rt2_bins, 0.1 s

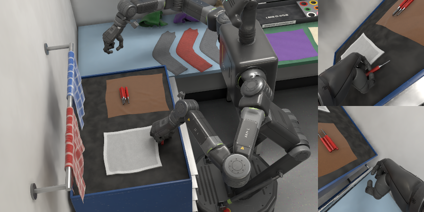R 550 -309 1043, 0 0 -100, 91 42 0, 8, tips 18 30 107, 18 64 108, 7 43 74, -9 40 65, -21 39 59. L 394 203 957, -1 0 -100, -99 15 1, 1, tips 18 -35 106, 19 -56 108, 7 -45 64, -10 -43 57, -22 -41 52. Base. Camera 474 1300 2286, -5 -70 -72, -99 13 -6

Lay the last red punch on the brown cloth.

0 128 128 128 128 128 128 234 128 128 128 128 128 128 128 128 128 128 128 128 128 128 128 128 128 131 128 128 128 255 128 128 128 128 128 128 128 128 128 128 128 128 128 128 128 128 128 128
